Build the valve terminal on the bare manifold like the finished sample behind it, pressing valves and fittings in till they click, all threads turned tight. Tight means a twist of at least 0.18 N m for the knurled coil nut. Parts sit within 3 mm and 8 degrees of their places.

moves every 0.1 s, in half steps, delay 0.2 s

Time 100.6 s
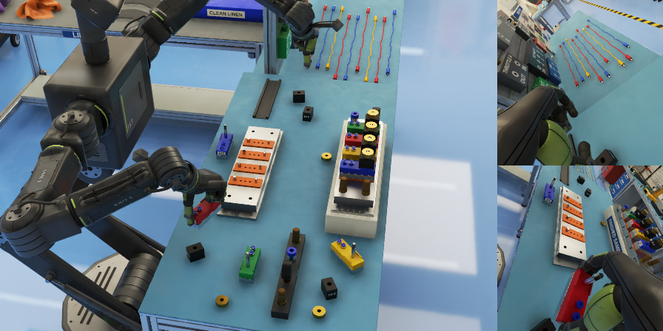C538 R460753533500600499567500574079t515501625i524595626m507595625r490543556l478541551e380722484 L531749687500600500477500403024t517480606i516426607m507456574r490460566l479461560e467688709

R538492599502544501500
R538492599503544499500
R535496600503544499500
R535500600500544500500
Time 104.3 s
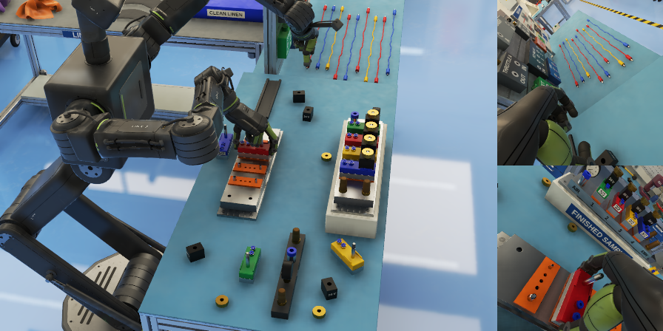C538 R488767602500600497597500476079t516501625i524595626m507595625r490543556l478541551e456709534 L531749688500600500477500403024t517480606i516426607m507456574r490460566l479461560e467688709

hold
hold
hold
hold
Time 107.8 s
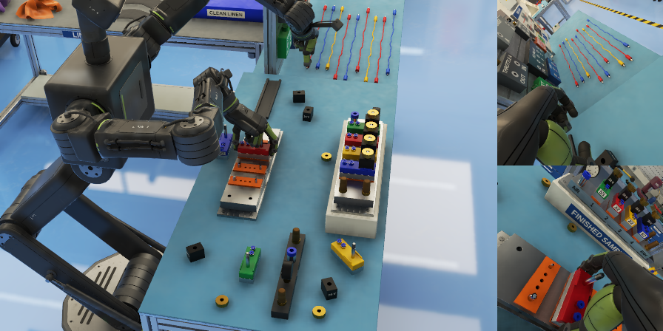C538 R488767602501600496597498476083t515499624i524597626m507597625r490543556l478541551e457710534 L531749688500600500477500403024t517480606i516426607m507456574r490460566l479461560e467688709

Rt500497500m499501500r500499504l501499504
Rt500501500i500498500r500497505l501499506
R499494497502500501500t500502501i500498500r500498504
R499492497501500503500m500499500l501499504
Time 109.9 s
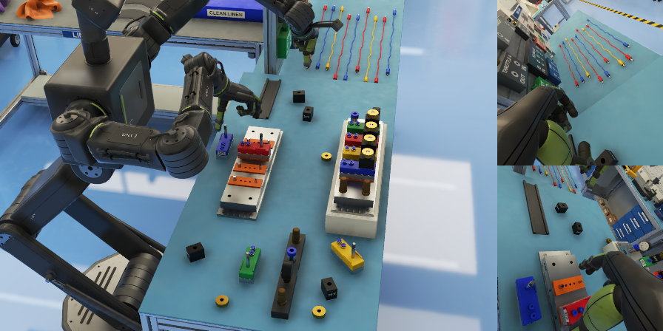C538 R475752613499600498575502566096t515489623i524605625m506605625r490540566l479539560e451711522 L531749688500600500477500403024t517480606i516426607m507456574r490460566l479461560e467688709

R469518523503434499500
R472516520503446499500
R481512515502462501500
R490506506500480500500e504508504
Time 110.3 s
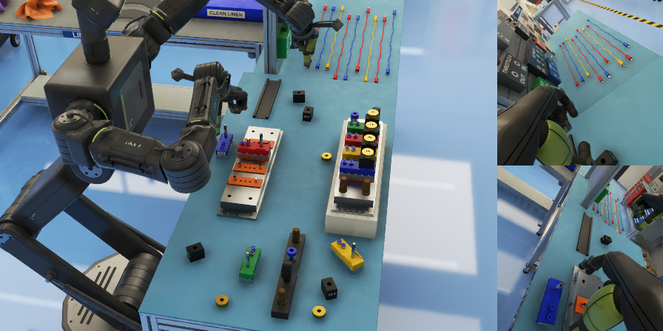C538 R469756619500600499532501595096t515489623i524605625m506605625r490540566l479539560e452720523 L531749688500600500477500403024t517480606i516426607m507456574r490460566l479461560e467688709

Re500494500
hold
R496500498500500500500
R498500499
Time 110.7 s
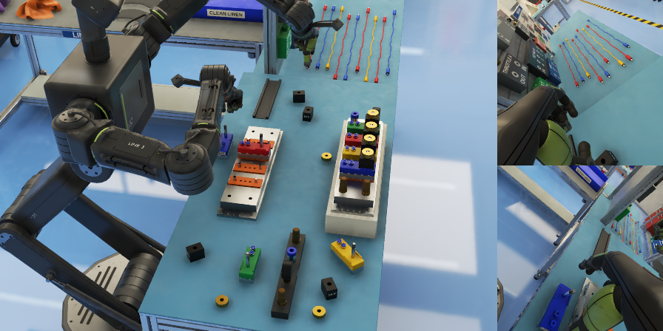C538 R467758621500600499519501598096t515489623i524605625m506605625r490540566l479539560e453720523 L531750688500600500477500403024t517480606i516426607m507456574r490460566l479461560e467688709

R499518497
R500540496
R502562496
R501572498503502499500t500510501i500491501m500493500
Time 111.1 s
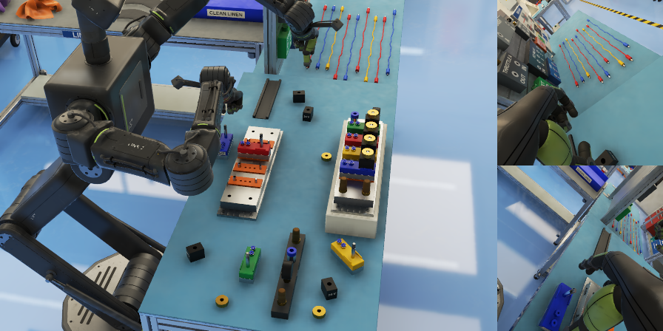C538 R467761621500600499519501598096t515489623i524605625m506605625r490540566l479539560e453723523 L531749688500600500477500403024t517480606i516426607m507456574r490460566l479461560e467688709

R498564499t500515501i500486501m500488500
R497544496t500514500i500487500m500488500
R497522496t500504500i500491500m500489500
Rt500505501i499499501m500500501l500500499
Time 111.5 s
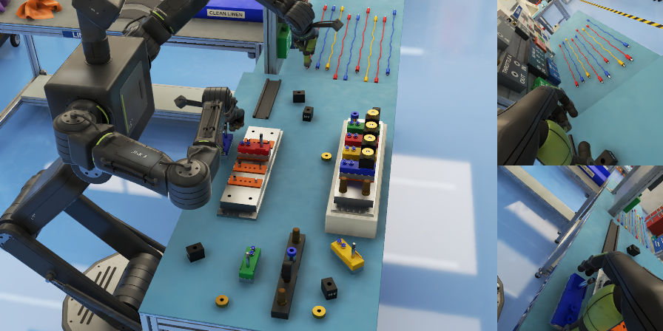C538 R468775621500600500520500598082t515499624i524595626m506596625r490540566l479539560e452732522 L531749688500600500477500403024t517480606i516426607m507456574r490460566l479461560e467688709

R498502499t500513502i499495502m500496501r500500497l501500497
Rt501525501i499492501m500494500
Rt501523501m500492499
Rt501522500i499488501m500490499r500500497l501501497
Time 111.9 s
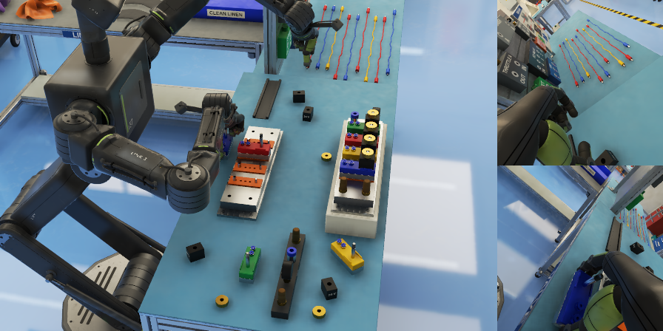C538 R468777620500600500520500598080t515500625i524595626m506595626r490540564l479539558e452732522 L531749688500600500477500403024t517480606i516426607m507456574r490460566l479461560e467688709

Rm500489499
Rr500500497
Rr500500497l500500498
hold
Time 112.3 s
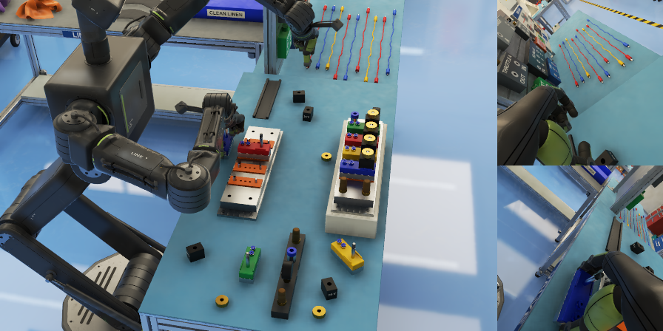C538 R468777621500600500520500598079t515501625i524595626m506595625r490540561l479540555e452732522 L531749688500600500477500403024t517480606i516426607m507456574r490460566l479461560e467688709

R496494498t502521500r500501497l500500498
R496472498
R500446496500502500500
R502424487500510500500r499501499l500501499
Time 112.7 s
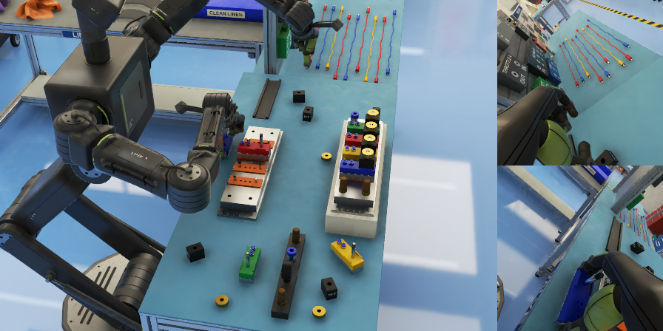C538 R468776620500600500520500598079t515501625i524595626m506595625r491541558l479540553e452731522 L531749688500600500477500403024t517480606i516426607m507456574r490460566l479461560e467688709

R503414479500518500500e491442487
R507418468500530500500
R510428458500542500500r500501499l500501499
R514442449500552500500
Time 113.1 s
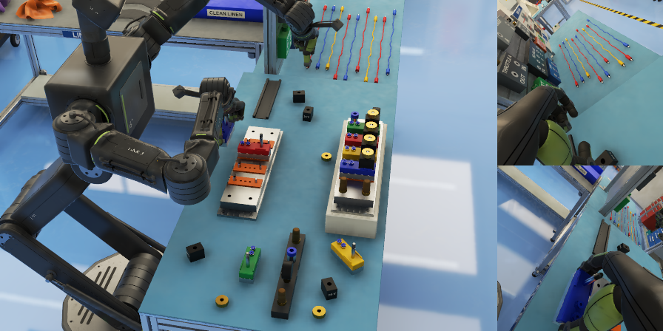C538 R469760617500600500530500596079t516501625i524595626m506595625r490542557l479541552e450720519 L531749688500600500477500403024t517480606i516426607m507456574r490460566l479461560e467688709

R515458443500556500500
R517470439500560500500
R519480438500562500500
R518492437499562502500
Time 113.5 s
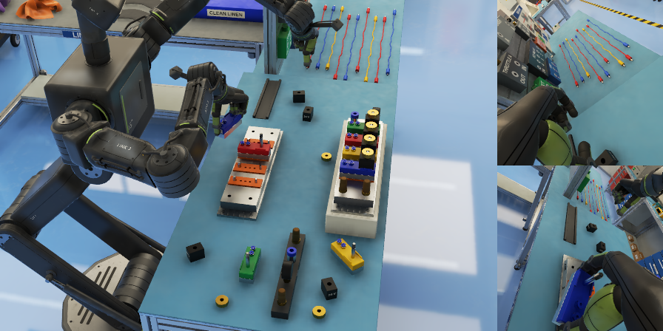C538 R472749606500600500564500576079t516501625i524595626m506595625r490542556l478542551e443712512 L531749688500600500477500403024t517480606i516426607m507456574r490460566l479461560e467688709

R518500437499564502500
R518506437500564500500
R518514437500562500500e487490491
R519522440499562502500e494494495
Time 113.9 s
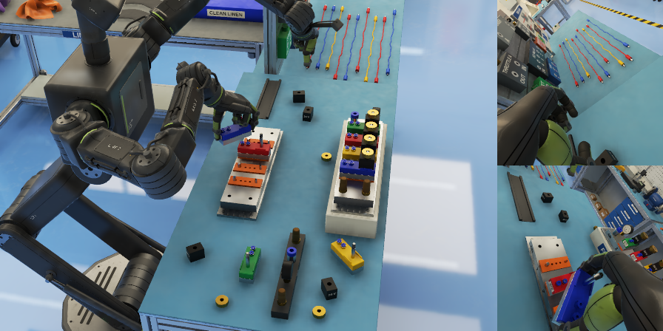C538 R477748592500600501593500538079t516501625i524595626m506595625r490542556l478542551e438709507 L531749688500600500477500403024t517480606i516426607m507456574r490460566l479461560e467688709

R517530444497558501500t500521500i500488501r500501500e499500497
R513540451498550499500
R511544461500540500500
R506540474500526500500
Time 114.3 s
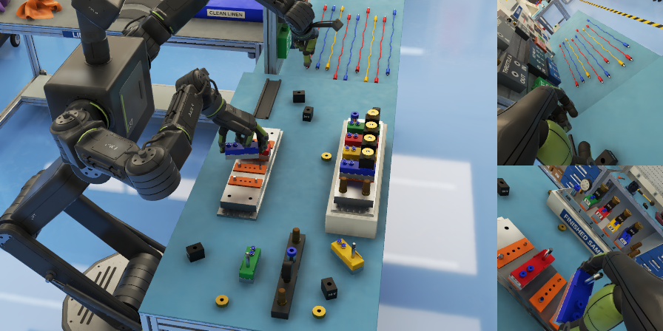C538 R481754579500600500600500494079t516501625i524595626m506595625r490543556l478542551e437709506 L531749688500600500477500403024t517480606i516426607m507456574r490460566l479461560e467688709

R502530487500512500500
R497516496500504500500
hold
hold
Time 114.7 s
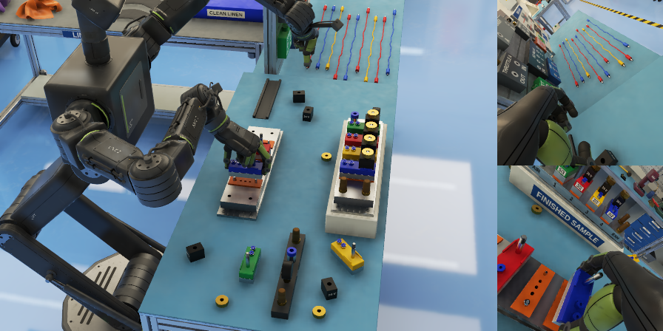C538 R482762575500600501597500477079t515501625i524594626m506595625r490543556l478542551e438713506 L531749688500600500477500403024t517480606i516426607m507456574r490460566l479461560e467688709

hold
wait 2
R499496502
hold
hold
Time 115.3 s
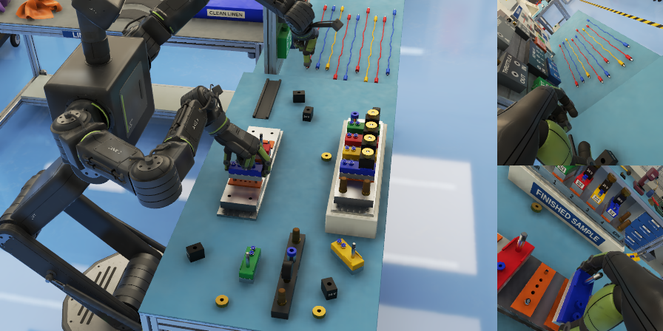C538 R482762575500600500597500477079t515501625i524594626m506595625r490543556l478542551e438713506 L531749688500600500477500403024t517480606i516426607m507456574r490460566l479461560e467688709

hold
R496500498
R494504499500502500500
R493506501500504500500
R495508502
R496508500
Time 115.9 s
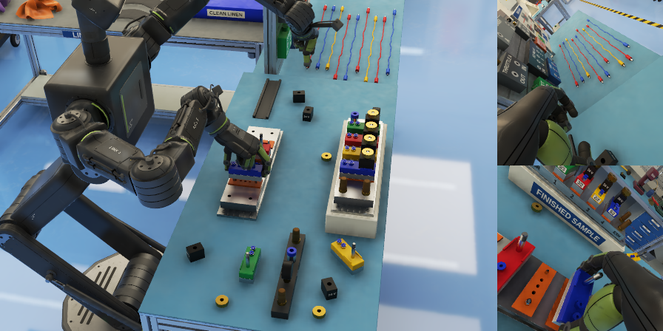C538 R482763575500600500597500476079t515501625i524594626m506595625r490543556l478542551e438714506 L531749688500600500477500403024t517480606i516426607m507456574r490460566l479461560e467688709

R496508498
R498508499
R498510499
R498510499
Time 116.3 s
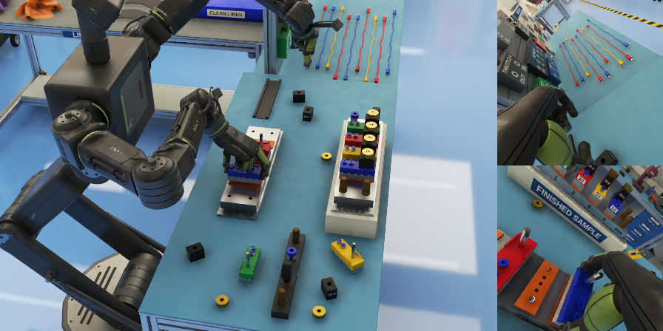C538 R482766575500600500597500475079t515501625i524594626m507595625r490543556l478542551e439715506 L531749688500600500477500403024t517480606i516426607m507456574r490460566l479461560e467688709

R498508499
R498508499
hold
R496508498
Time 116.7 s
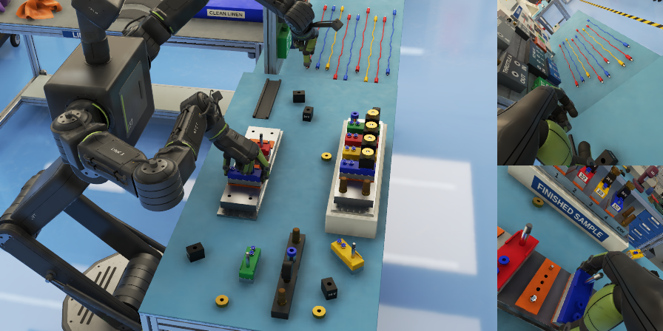C538 R482767575501600500597500475079t515501625i524594626m506595625r490543556l478542551e439716506 L531749688500600500477500403024t517480606i516426607m507456574r490460566l479461560e467688709

hold
hold
R498498499
Rt502522500i499489501m499491500
hold
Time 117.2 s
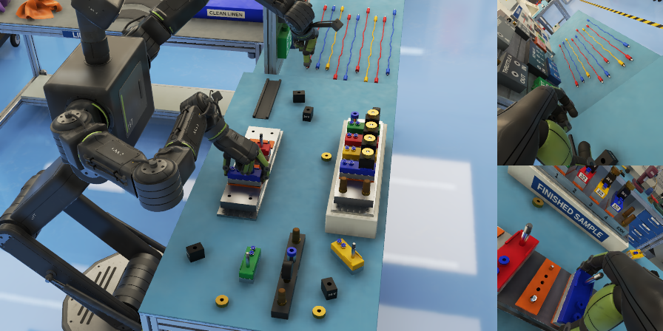C538 R482767575500600500597500475079t515500625i524594626m506594625r490543556l478542551e439716506 L531749688500600500477500403024t517480606i516426607m507456574r490460566l479461560e467688709

hold
hold
hold
R498508499t502528499i499486501m499488500
R496518498t503546493i499477500m499479498l500500501
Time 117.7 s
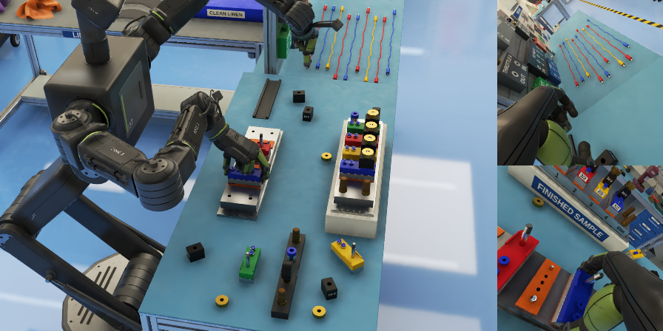C538 R482767575500600500597500475079t516501625i524594626m506594625r490543556l478542551e439716507 L531749688500600500477500403024t517480606i516426607m507456574r490460566l479461560e467688709

R496524498t504555489i499472499m500474497
R497530496t504556487i498471499m500473496
R499530497t504556487
Rl500500499
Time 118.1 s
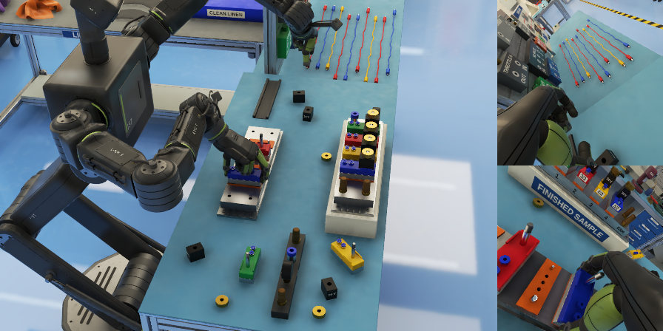C538 R482768575502600501597498475077t515501625i524593626m506594625r490543556l478542552e439717506 L530749688500600500477500403024t517480606i516426607m507456574r490460566l479461560e467688709

R497528496t504557487i498471498
hold
hold
R497516496
R497504496
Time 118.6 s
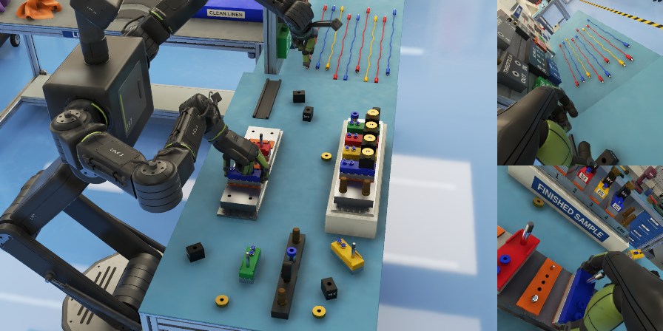C538 R482768575502600501597498475077t515501625i523593626m505593625r490543556l478542551e439717506 L530749688500600500477500403024t517480606i516426607m507456574r490460566l479461560e467688709

R497498496
R497492496
R499490497
hold
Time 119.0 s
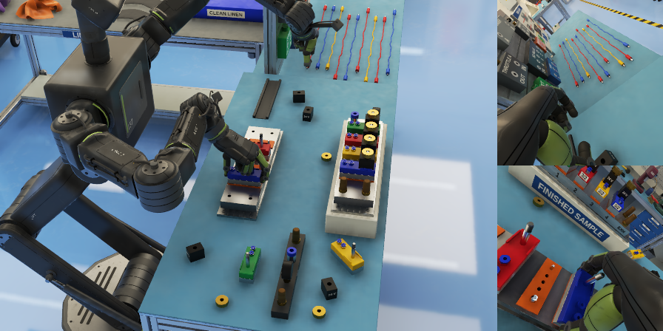C538 R482768575501600500597499475077t515501625i523593626m506593625r490543556l478542551e439717506 L531749688500600500477500403024t517480606i516426607m507456574r490460566l479461560e467688709

hold
hold
R498496499500500500500
hold
hold
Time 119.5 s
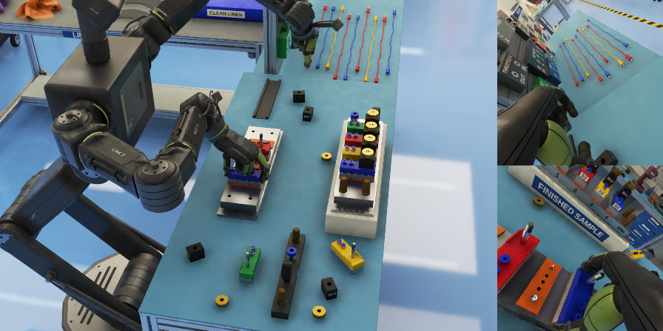C538 R482768575501600500597499475077t515501625i523593626m506593625r490543556l478542551e439717507 L531749688500600500477500403024t517480606i516426607m507456574r490460566l479461560e467688709

hold
R498498499500500500500
hold
hold
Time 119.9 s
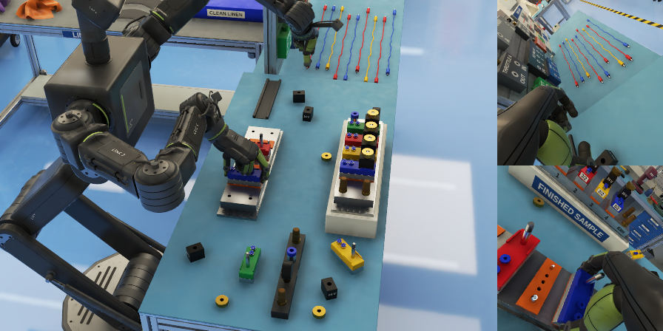C538 R482768575502600500597498476077t515501625i523593626m506593625r490543556l478542551e439717507 L531749688500600500477500403024t517480606i516426607m507456574r490460566l479461560e467688709

hold
Rt503554489i499473499m500474496
Rt501527499i499487501m500487499
Rt500499500i500501500m500500501
Rt500498500i500502500m500502500
Rt500496500i500504500m500504500
Rt500494500i500507500m500507500r500498502l501499502
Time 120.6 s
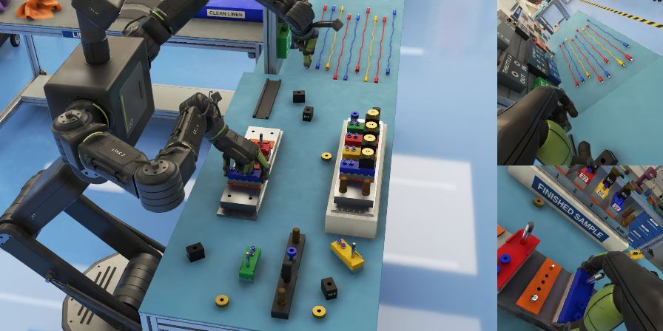C538 R482768575502600500597498475082t515498624i523595626m506595625r490543556l478542551e439717507 L531749688500600500477500403024t517480606i516426607m507456574r490460566l479461560e467688709

Rt500494500i500505500r500497504l500499503
Rt500497500m500503500r500498507l501498506
hold
R498496499r500500504
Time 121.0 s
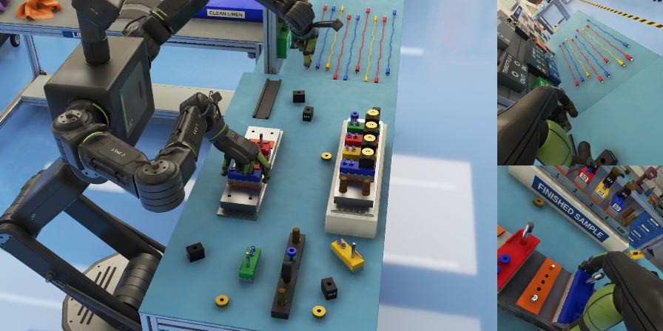C538 R482768575501600500597499476094t515492624i524601626m506601625r490540560l478540554e439717507 L531749688500600500477500403024t517480606i516426607m507456574r490460566l479461560e467688709

R497494496501500503500m501500500l500500503
R497494496r500500502l500500502
R498496499t500499500i500501500m500502500r500500502
R498482499t500496499i500504499m500504500l501500501
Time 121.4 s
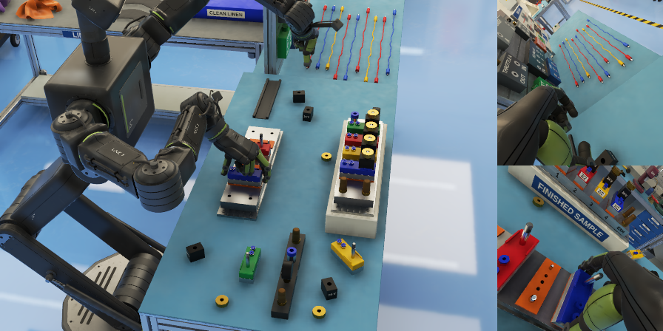C538 R482767575500600500597500475093t515493625i524601626m506601625r490540564l478539558e439717506 L531749688500600500477500403024t517480606i516426607m507456574r490460566l479461560e467688709

R498460499r500500501
R503454495500502500500
R508462488500504500500
R525472468500512500500
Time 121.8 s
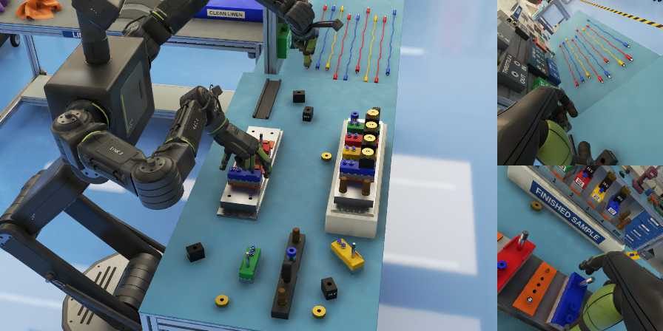C538 R482761575500600500597500475096t515489623i524604625m506605625r490541566l479539559e438713506 L531749688500600500477500403024t517480606i516426607m507456574r490460566l479461560e467688709

R549472442500522500500
R567476424500528500500
R573484416500530500500e487498489
R574492414500532500500e494498495
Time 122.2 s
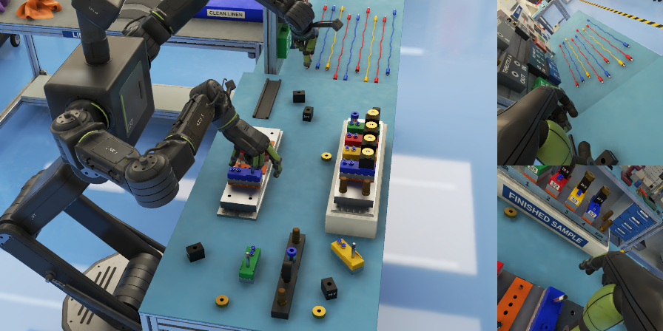C538 R492755564499600500592501461096t515489623i524605625m506605625r490541566l479539559e436712504 L531749688500600500477500403024t517480606i516426607m507456574r490460566l479461560e467688709

R574492414501532498500e500500500
R573496416499532497500e508504506
R576500415498532499500e519502516
R576502415498532499500
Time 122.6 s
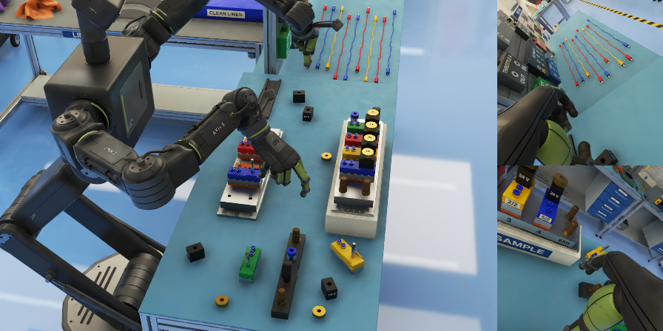C538 R509754545499600501580501440096t515489623i524605625m506605625r490541566l479539559e435712504 L531749688500600500477500403024t517480606i516426607m507456574r490460566l479461560e467688709

R575502416499532497500
R575506416500532500500
R575508416498532499500
R567510424499530497500
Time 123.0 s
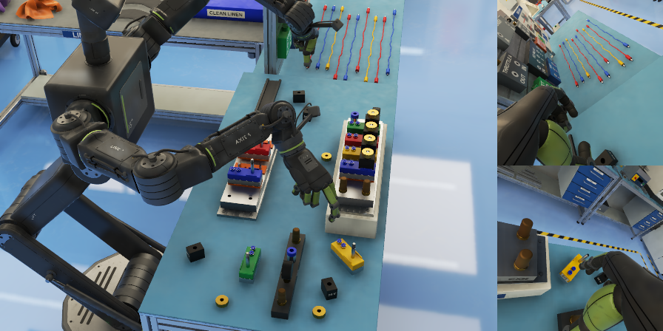C538 R525755526499600501563502423096t515489623i524605625m506605625r490541566l479539559e441713509 L531749688500600500477500403024t517480606i516426607m507456574r490460566l479461560e467688709

R556514436499524497500
R538510459498516499500
R514506485
hold
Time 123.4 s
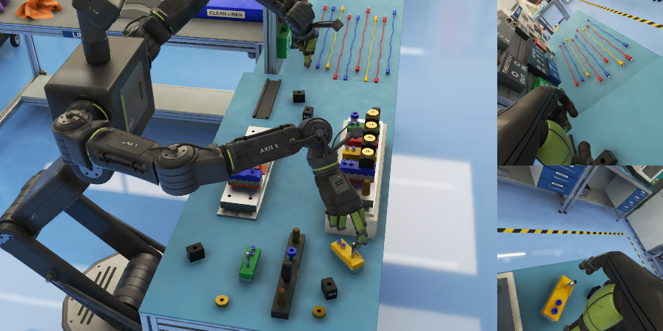C538 R538757512499600501548502412096t515489623i524605625m506605625r490541566l479539559e450715519 L531749688500600500477500403024t517480606i516426607m507456574r490460566l479461560e467688709

R497498501
hold
hold
R498502499
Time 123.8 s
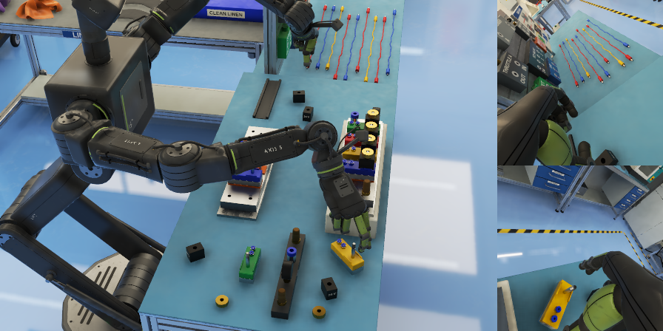C538 R538758512499600501548501412096t515489623i524605625m506605625r490541566l479539559e450716520 L531749688500600500477500403024t517480606i516426607m507456574r490460566l479461560e467688709

R498516499
R497534496499502497500e499510497
R498558495
R498570495t500504501i500494501m500494500
R498564499t500511501i500487501m500488500
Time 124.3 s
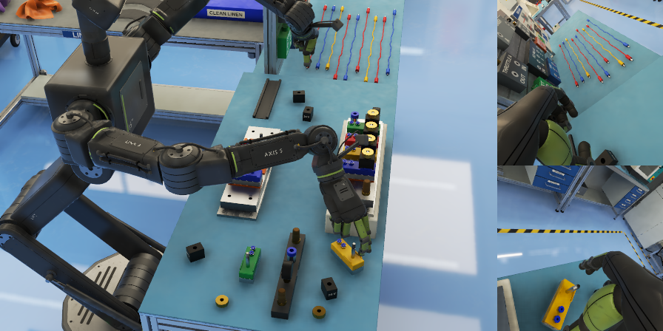C538 R538763511500600500547500412096t515489623i524605625m506605625r490541566l479539559e450718519 L531749688500600500477500403024t517480606i516426607m507456574r490460566l479461560e467688709

R498546499t500514501i500487500m500488500
R496522500t500512500i500490500m500488500
R496506500t500502501i500502500m500499500
Rt500510502i500497501m500496500r500500498l500500499
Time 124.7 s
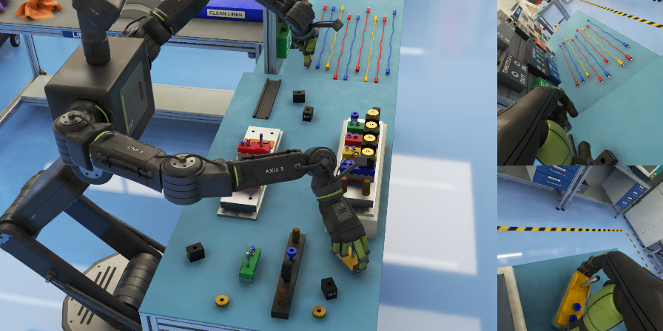C538 R538776511500600500547500412081t515498624i524594625m506594625r490541566l479539559e450724519 L531749688500600500477500403024t517480606i516426607m507456574r490460566l479461560e467688709

Rt500519502i499493501m500493499r500500497l500500497
Rt500522501i499491501m500491499
Rt501522501i499489501m500489500r500500497
Rt501521500m500488500r500500497l501501498
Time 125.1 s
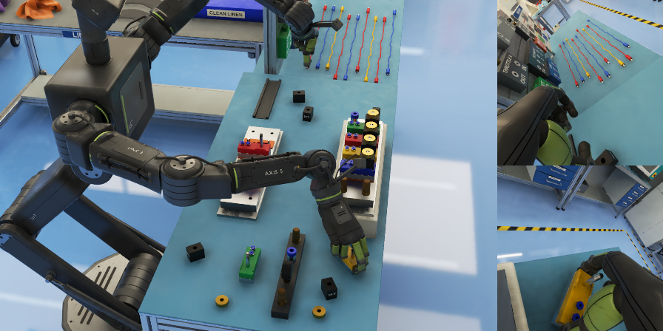C538 R538776511500600500547500412080t515499625i524594626m506594625r490541564l479539557e450724519 L531749688500600500477500403024t517480606i516426607m507456574r490460566l479461560e467688709

Rl501501498
Rr500500497l500501498
hold
Rr500501497l500500498
hold
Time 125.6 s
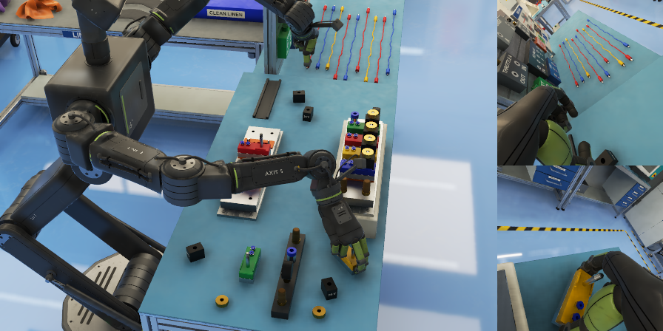C538 R538776511500600500547500412079t515500625i523594626m506594625r491540559l479541554e450724519 L531749688500600500477500403024t517480606i516426607m507456574r490460566l479461560e467688709

R498494499l500501498
R497476501r499501498l500501498
R496450504
R488426514500496500500
R479414525500492500500
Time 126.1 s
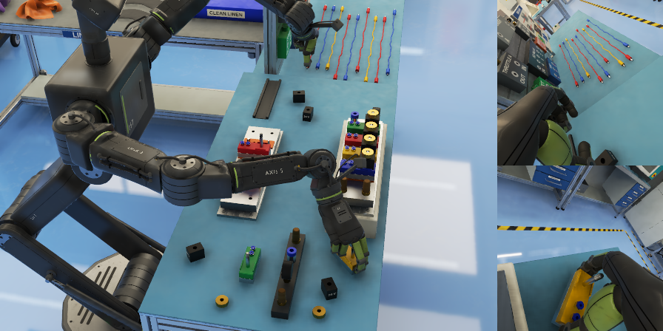C538 R538773511500600500547500412079t515500625i523594626m506594625r490542557l478541552e450722518 L531749688500600500477500403024t517480606i516426607m507456574r490460566l479461560e467688709

R469412540500486500500e480456481
R460418554500482500500e478454480
R452426566500480500500
R448438574500478500500
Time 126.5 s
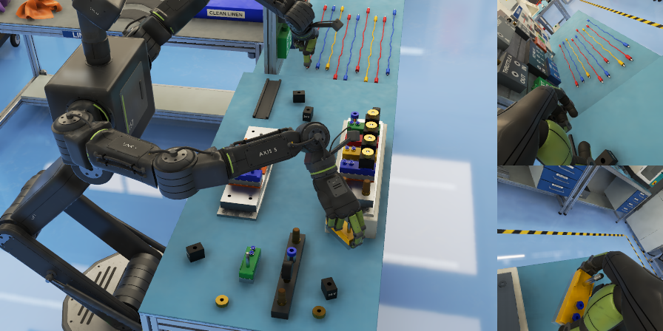C538 R534756518500600500554500416079t515500625i523594626m506594625r490542556l478542551e445713514 L531749688500600500477500403024t517480606i516426607m507456574r490460566l479461560e467688709

R444446582500474500500
R441456583500474500500
R440466586501474503500
R439472588501472503500e492480498
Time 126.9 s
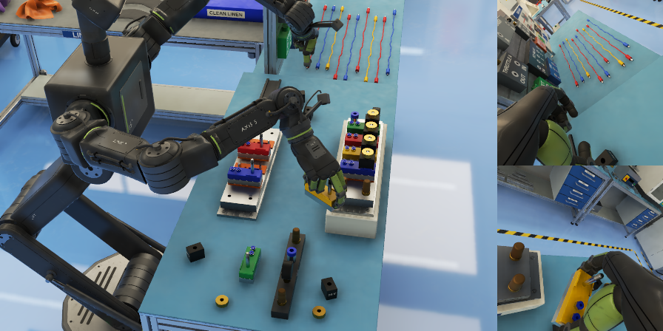C538 R522743534501600499568499427079t515500625i523594626m506594625r490542556l478542551e441707510 L531749688500600500477500403024t517480606i516426607m507456574r490460566l479461560e467688709

R438480590502472501500e496482503
R438488590502472501500e500488504
R437498592502472501500
R438504590502472501500
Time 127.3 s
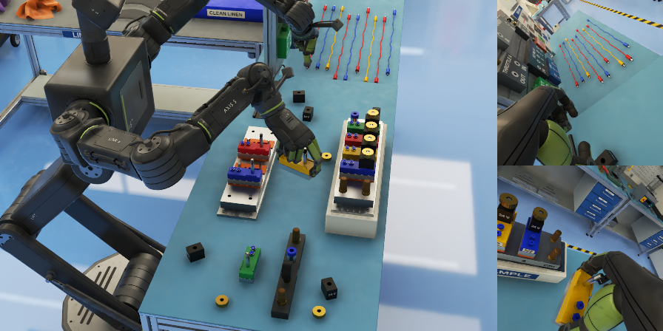C538 R509738553501600500581499442079t515500625i523594626m506594625r490542556l478542551e440704510 L531749688500600500477500403024t517480606i516426607m507456574r490460566l479461560e467688709

R439516588501474503500
R440528584499474502500
R443540579500476500500
R450552569502478501500e522516522
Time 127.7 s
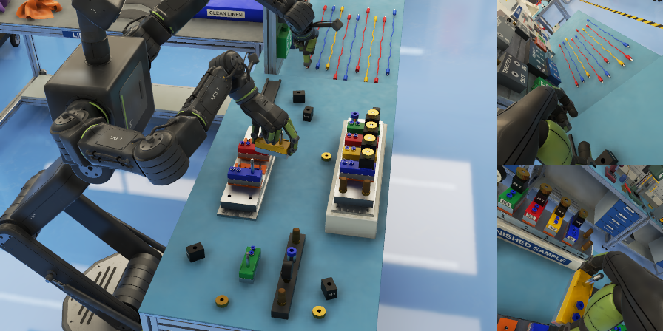C538 R496741573500600500592500460079t515500625i523594626m506594625r490542556l478542551e443704514 L531749688500600500477500403024t517480606i516426607m507456574r490460566l479461560e467688709

R461564552502482501500e520522519
R471570537502488501500
R483562521502494501500
R491550509
